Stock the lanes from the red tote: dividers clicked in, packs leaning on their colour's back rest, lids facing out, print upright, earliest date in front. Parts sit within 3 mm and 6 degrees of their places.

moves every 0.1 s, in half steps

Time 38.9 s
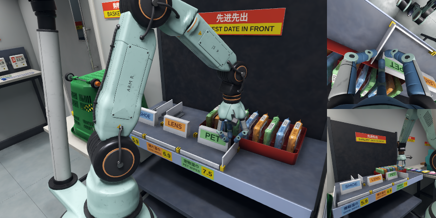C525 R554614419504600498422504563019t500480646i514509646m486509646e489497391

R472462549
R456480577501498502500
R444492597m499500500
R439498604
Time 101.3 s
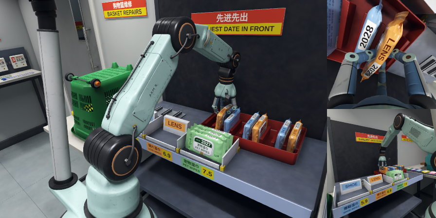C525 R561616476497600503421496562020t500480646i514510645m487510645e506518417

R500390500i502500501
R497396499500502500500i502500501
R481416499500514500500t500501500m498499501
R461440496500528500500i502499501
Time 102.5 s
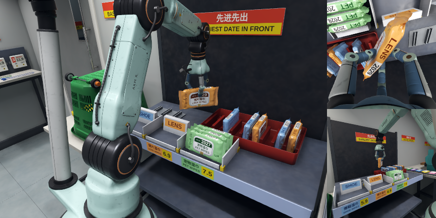C525 R531587474501600503489497599025t500479647i517511646m483511646e484500401

R430500493498554501500
R430498493498554501500
R430500493498554501500
R428504494499554503500
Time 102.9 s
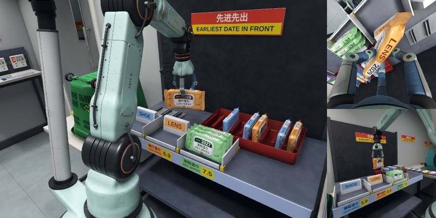C525 R515587472503600502529498596025t500479647i517511646m483511646e478496396

R431516495499552503500
R438532495497548504500
R455558497497534504500
R476576497498520501500
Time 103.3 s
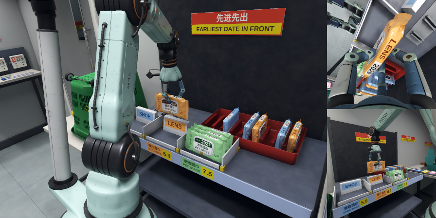C525 R502595471501600500559499581025t500479647i517511646m483511646e476496396

R490572499500510500500
R497558499
R500536500
R500522500
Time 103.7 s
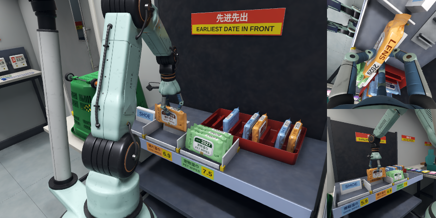C525 R501608471501600500563499578025t500479647i517511646m483511646e478498401

R500510500
R500504500
hold
hold
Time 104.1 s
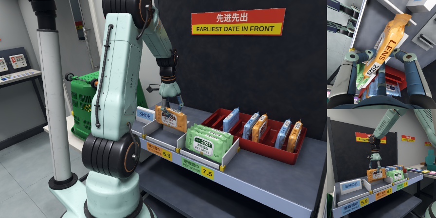C525 R501609471501600500563499578025t500479647i517511646m483511646e478498402

hold
R500512500502500499500
R499528498503498496500
R497542499502498495500
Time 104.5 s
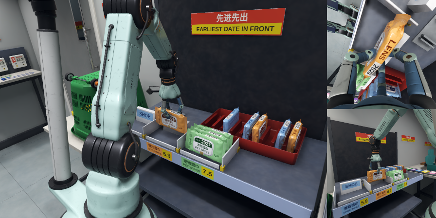C525 R501612471502600501562498578025t500479647i517511646m483511646e478499402

R498548501501500493500
R502540504502500495500
R503526505
R504514503
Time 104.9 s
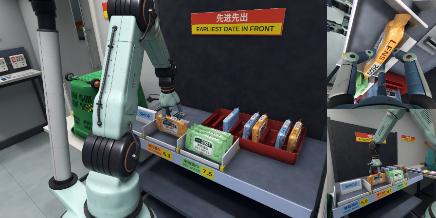C525 R501621472506600502562495579025t500479647i517511647m483511646e480501407

R501508502
R499504498t500499499i503501500m497500500
R498500496t500494499i507503500m493503500
R498498496t500491499i509505500m490504500
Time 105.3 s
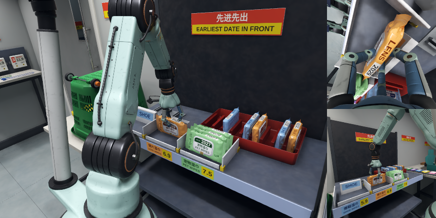C525 R501622471506600502562495579029t500476647i519512646m482511646e480501407

R496498497t500492500i508504500m491505500
R496498497503500501500m495503500
R498494496504500500500
R502484499510500497500
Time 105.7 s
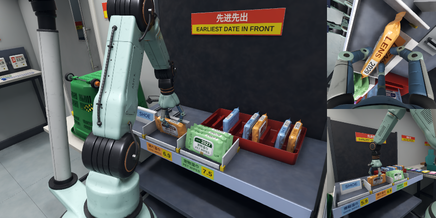C525 R500621471506600504562493578046t500469647i526515646m473516646e479500406

R504476503514500492500
R506474506520500487500
R506476506523502483500
R507480508524500482500
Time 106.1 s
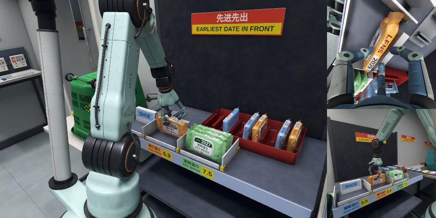C525 R501616472515597517561477576046t500469647i527516646m473516646e476497398

R508486511521500484500
R510492515512500489500
R510498515
R508500510
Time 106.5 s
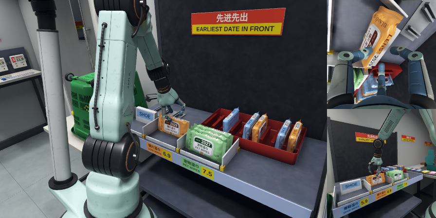C525 R503613475522594527558465574046t500469647i527516646m473516646e475496396

hold
R498500496
R492500490
R492500489
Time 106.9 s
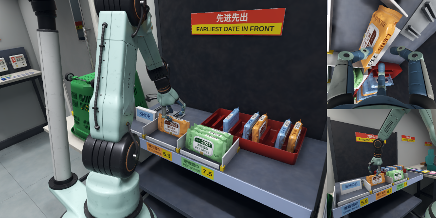C525 R503613475522594527558465574046t500469647i527516646m473516646e475495395

R493500492
hold
hold
hold
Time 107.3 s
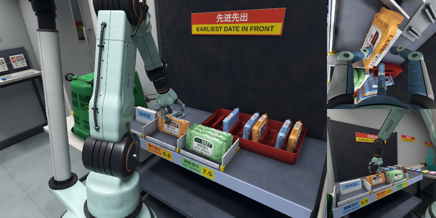C525 R502613474522594527558465574046t500469647i527516646m473516646e475495395

R499500498
R500500500502500499500
R504502503507500496500
R505504504510500492500
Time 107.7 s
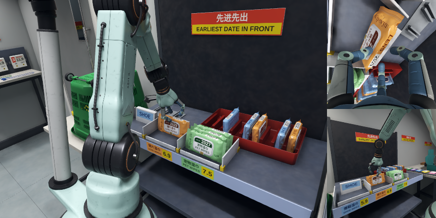C525 R503614474523593529558463573046t500469647i527516646m473516646e475495394

R507504508508500493500
R506504511507500496500
R508502510
R507500508
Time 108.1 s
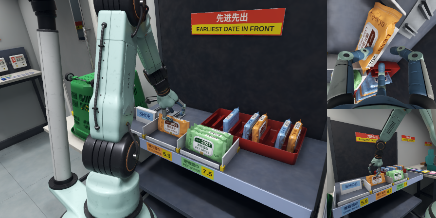C525 R504614476526590533556457571046t500468647i527516646m473516646e475495395

Rt500501500
hold
R498500496
R495500496
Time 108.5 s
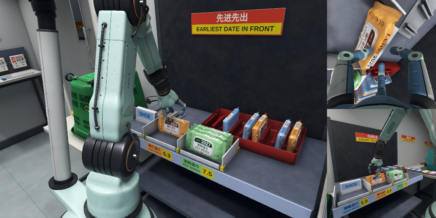C525 R504614476526590533556457571046t500469647i527516646m473516646e475495395

R494500494
R493500492497500499500
R496498493495500503500
R495496496492500507500
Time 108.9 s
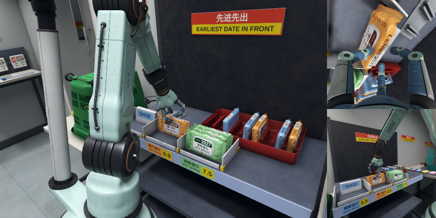C525 R503614475525592531557460572046t500469647i527516646m473516646e475495394

R495496496490500508500
R495498496492500507500
hold
hold
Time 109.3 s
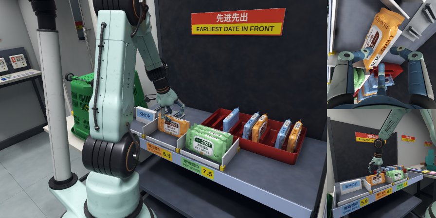C525 R502613474522594527558465573046t500469647i527516646m473516646e475495395

hold
R500484500
R502466499500498500500
R513452495498494501500
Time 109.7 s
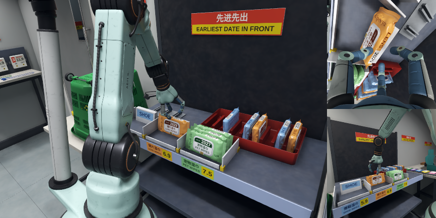C525 R503609474522594527557465574046t500469647i527516646m473516646e474494392

R530450488498490501500
R559466479496478502500t500505498i494496498m505497498
R587486468493466504500t500502500i498499500m502499500
R608496464491460505500t500506498i492495498m507496498
